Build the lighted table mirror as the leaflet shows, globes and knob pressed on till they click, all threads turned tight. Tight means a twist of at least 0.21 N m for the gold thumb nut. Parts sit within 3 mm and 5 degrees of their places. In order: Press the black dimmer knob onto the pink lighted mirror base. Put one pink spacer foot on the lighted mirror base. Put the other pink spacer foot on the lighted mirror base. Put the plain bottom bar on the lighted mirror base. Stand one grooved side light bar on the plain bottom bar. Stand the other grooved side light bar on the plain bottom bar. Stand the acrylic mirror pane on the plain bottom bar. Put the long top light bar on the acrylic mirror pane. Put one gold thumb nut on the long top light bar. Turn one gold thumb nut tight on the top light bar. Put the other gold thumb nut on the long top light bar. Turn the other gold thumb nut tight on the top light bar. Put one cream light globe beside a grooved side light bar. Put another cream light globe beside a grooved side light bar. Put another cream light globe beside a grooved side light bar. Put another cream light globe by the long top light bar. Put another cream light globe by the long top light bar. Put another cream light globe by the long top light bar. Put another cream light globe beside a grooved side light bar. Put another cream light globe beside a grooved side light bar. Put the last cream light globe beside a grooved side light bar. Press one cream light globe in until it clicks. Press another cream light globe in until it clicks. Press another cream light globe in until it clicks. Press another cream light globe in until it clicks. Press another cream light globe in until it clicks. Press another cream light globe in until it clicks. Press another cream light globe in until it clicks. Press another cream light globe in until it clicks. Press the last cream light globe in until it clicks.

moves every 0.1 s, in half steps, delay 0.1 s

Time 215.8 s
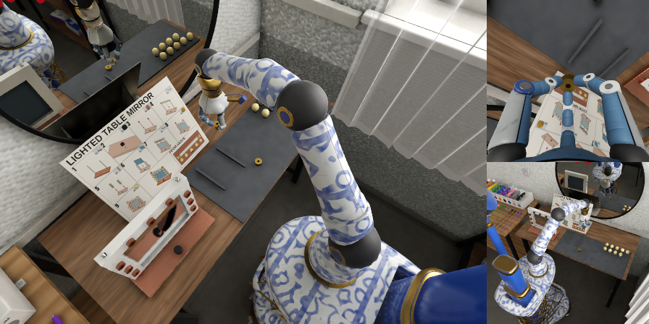C559 R475676395500600502453502412021t500482645i517509645m485509645e526593336

R444424400500458500500
R451426395497458500500
R457426395497458500500
R465428389497456500500
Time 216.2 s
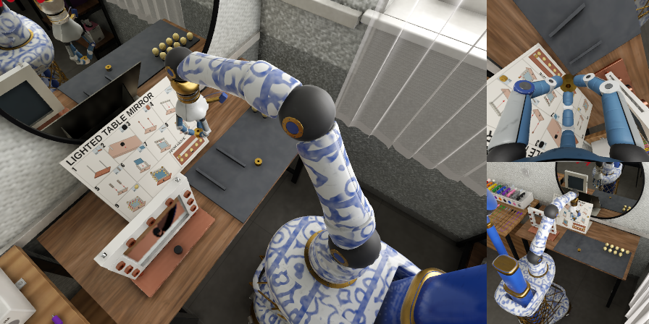C559 R463661374500600502481502402021t500482645i517509645m485509645e526586325

R471430384498456499500
R480434384498456499500
R487440382497456500500
R494452388497458500500
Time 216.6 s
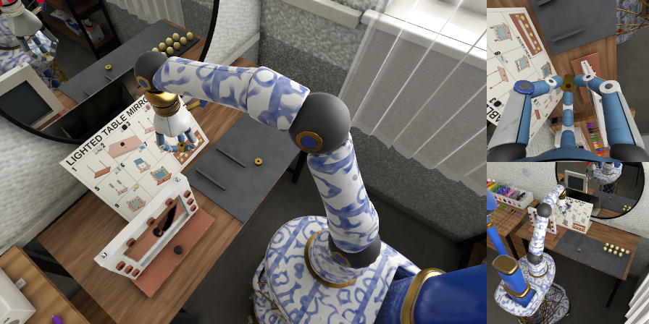C559 R456645347500600502516502401021t500482645i517509645m485509645e530579312

R500470404499462502500
R503498439500474500500
R504518471498488499500i477488486m521490488
R501520493
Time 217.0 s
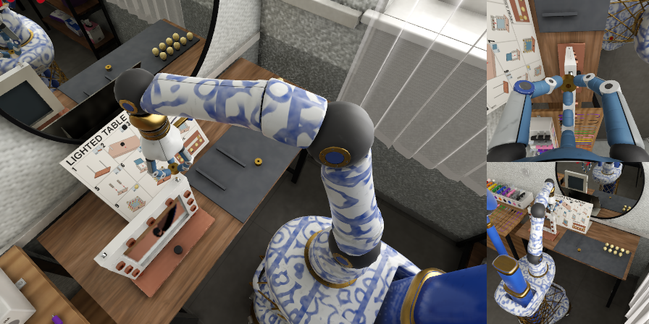C559 R456641330500600502539502408021t500482645i517509645m485509645e533576306

hold
hold
hold
R498510499
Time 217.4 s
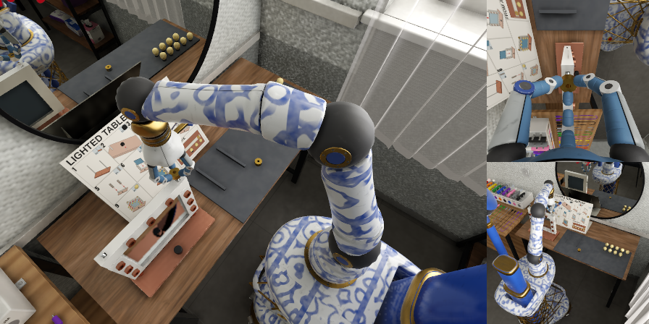C559 R456643330500600502539501408021t500482645i517509645m485509645e533576307

R498520499502502501500
R498520499502510501500
R500514500500526500500
R500510500500554500500
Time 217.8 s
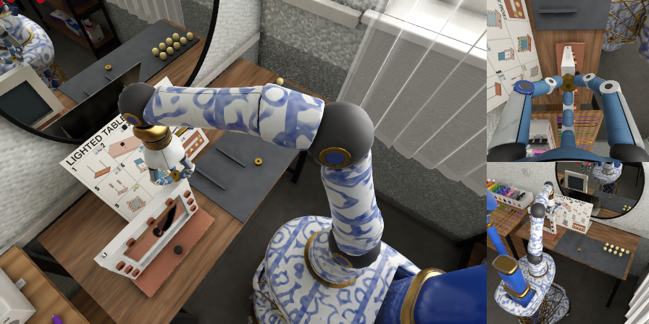C559 R456646329500600502536502407021t500482645i517509645m485509645e533576306

R500510500500582500500
R502508501500604500500
R500508503500618500500
R500504503500622500500
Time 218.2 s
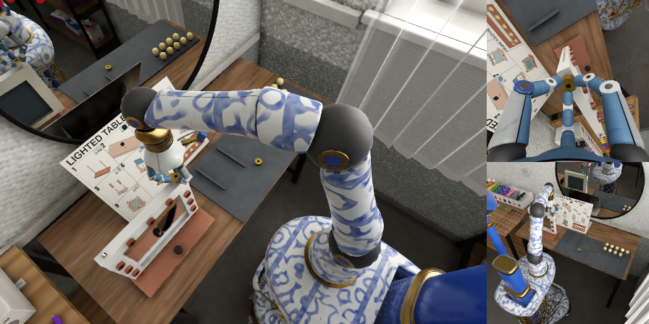C559 R456648330499600502473501404021t500482645i517509645m485509645e532576305

R502500501500622500500
R502500501500624500500
R502500501500624500500
R502500501498624499500
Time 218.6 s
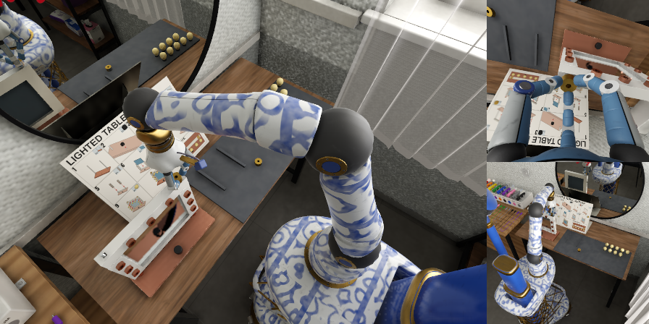C559 R456649330499600501408499460020t500482645i517509645m485510645e532576302

R502500501498624499500t501515492i477489486m520490488
R500500500500624500500
R501500498500624500500
R501500498500622500500t501515492i476489485
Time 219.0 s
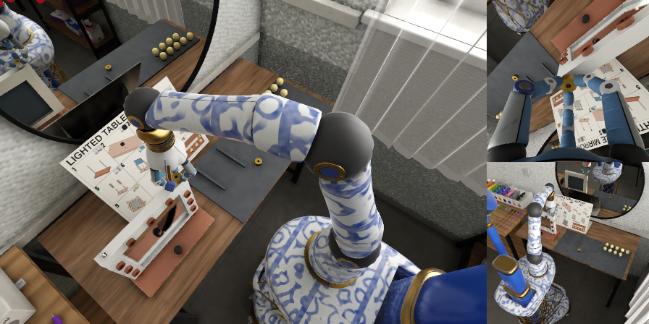C559 R456649330499600501407499536021t500482645i517509645m485510645e531576301

R500500500500622500500
R500500500500624500500
R500500500500624500500
R500500500500624500500
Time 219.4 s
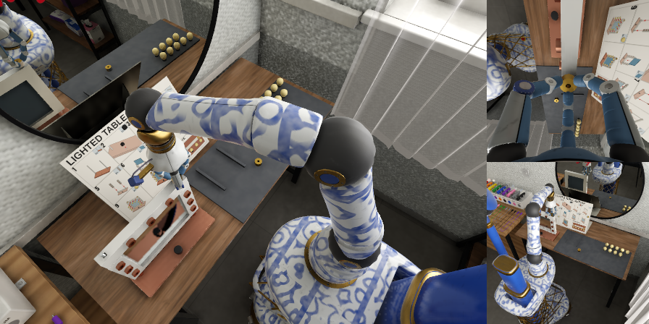C559 R456649329498600501480499598020t500482645i517509645m485509645e531575298

R500500500500624500500
R500500500500624500500
R498500499500624500500
R498500499500624500500
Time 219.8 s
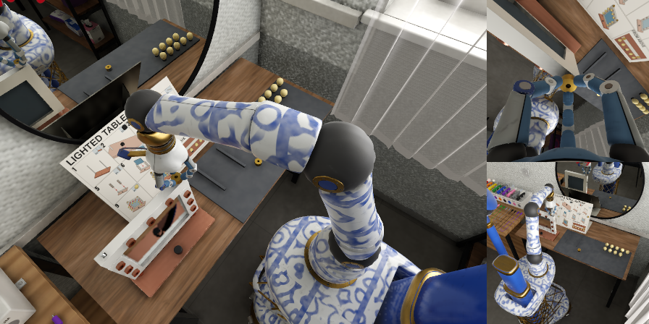C559 R456649329498600502554500584020t500482645i517509645m485509645e530575297

R500500500500624500500
R499500502500624500500
R499500502500614500500
R500500500500574500500
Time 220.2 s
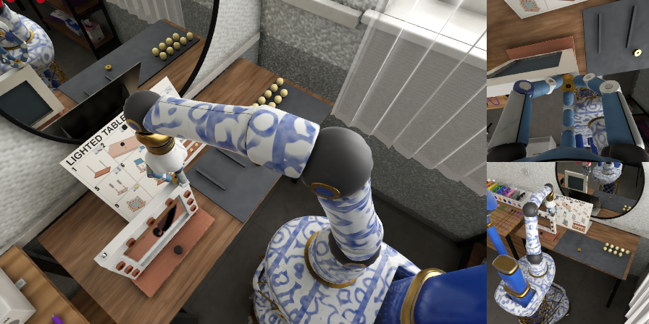C559 R456649329499600502600501500020t500482645i516509645m485509645e529576294

R500500500500530500500
hold
hold
R500502500498496499500t501511495i481492490m516492492
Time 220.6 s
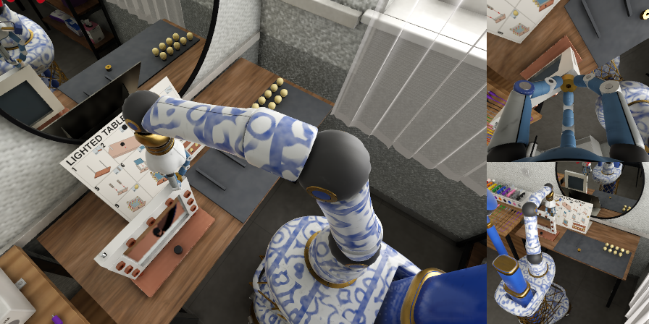C559 R456649329499600502597502477020t500482645i517509645m485509645e528576294

R500502500498486499500t500504498i493497497m506497497
R500502500497450500500t500499500i501500500m500501500
R500502500499410502500t500499500i501500500m499501500
R502502501500386500500t500498500i502500500m499501500
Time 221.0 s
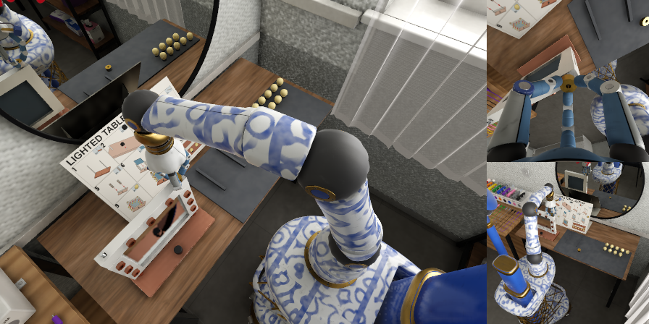C559 R456649329499600501600501492023t500481645i517510646m484509645e528576294

R502502501500376500500t500498500i502500500m499501500
R502500501500376500500t500494500i504502500m496503500
R502500501500376500500t500493501i505503501m495503501
R500500500500376500500t500494501m495503501
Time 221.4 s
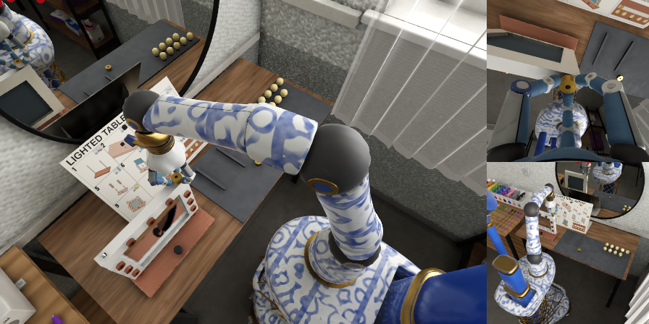C559 R456649329499600501563499577030t500476645i520512646m481511646e529576297

R500500500499378502500t500497501
R502498501499378502500m498501500
R502498501500378500500
R500500503500376500500
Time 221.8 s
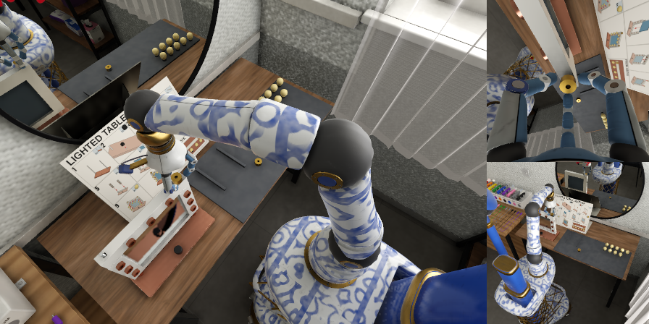C559 R456649329499600501480498598039t500472646i524514647m477514646e531575299

R499500502500376500500
R499500502500378500500
R499500502500378500500
R499500502500376500500
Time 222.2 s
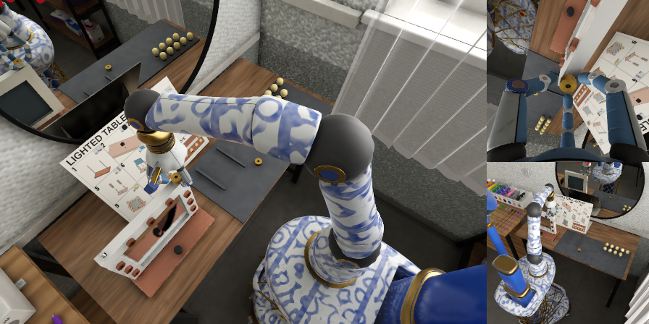C559 R456649330499600502417498556039t500472646i524514647m476514646e531576301

R500500500500378500500
R500500500500378500500
R500500500500378500500
R497500500500376500500
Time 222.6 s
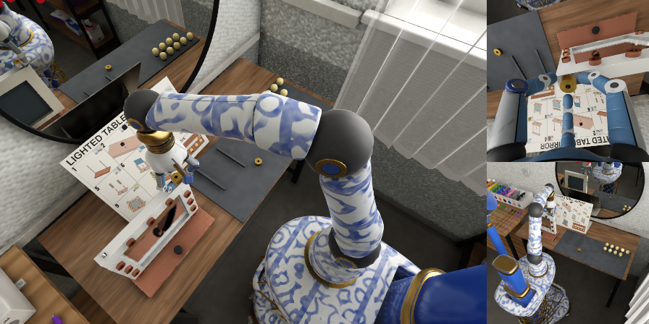C559 R456649330499600502408500461039t500472646i524514647m476514646e532576303

R498498499500376500500
R500498500500378500500
R500500500500378500500
R500500500500378500500
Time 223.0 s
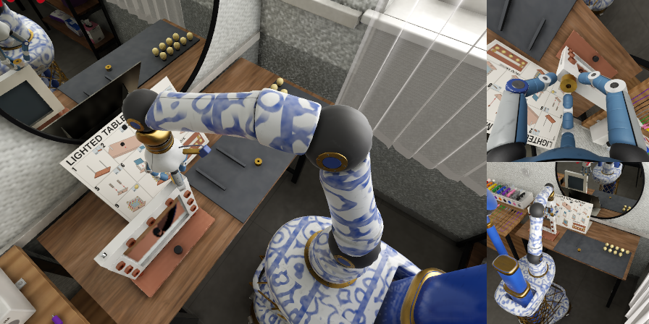C559 R456649330499600502461501408039t500472646i524514647m476514646e532576305

R501500498500376500500t500502500i497499500m502499500
R501500498500376500500t500508500i496497500m507496500
R501500498500382500500t500510500i496497500m508495500
R500500500499406502500t500505500i496497500m504498500
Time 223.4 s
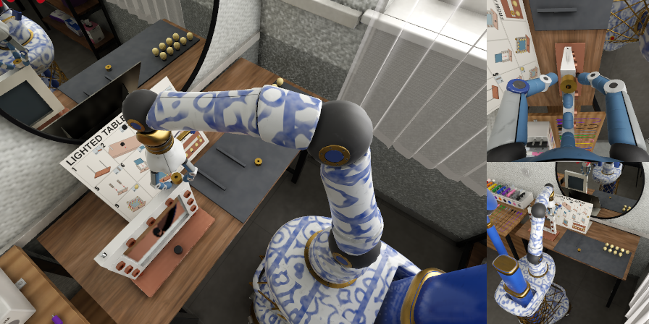C559 R456649329500600502547502412035t500474646i522513647m478513646e533576308

R501500498499432502500t500504500i495498500m504498500
R501500498500446500500t500501500i497499500m501500500
R500500500500448500500t500507497i491495496m510495496
R500500500500456500500t500513494i485490491m517490491e504504520
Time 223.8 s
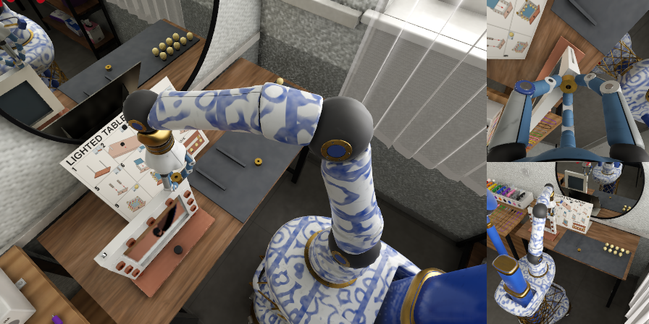C559 R456650329499600502587502451025t500481647i518511647m482510647e534577310

R500498500500476500500m516491491
R500498500500492500500i487490492
hold
hold
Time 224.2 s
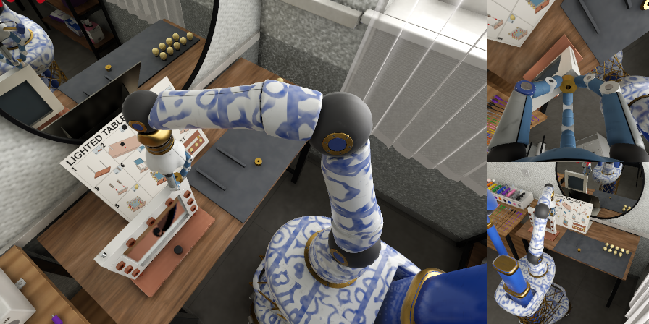C559 R456650329500600502595501470021t500482646i516511646m484509646e534577312

Ri487490492
R500498500500504500500
R499498502500540500500
R499498502500586500500
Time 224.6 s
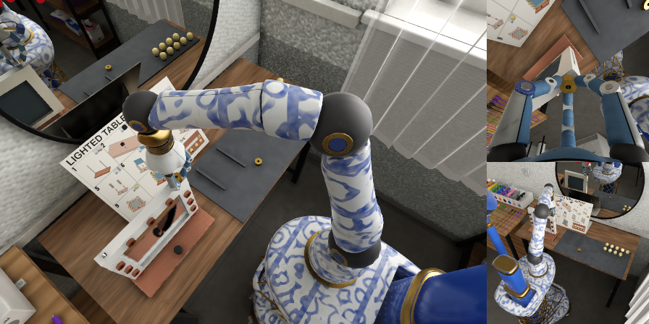C559 R456650329500600502594501466021t500482646i517510646m484509646e534577312

R499498502500616500500t500513494i486489492m515490491
R499498502500624500500t500514493i483488490m517488490
R500498503500624500500t500516492i481487488m519487488
R500498503501622498500t500517491i480487487m519486487
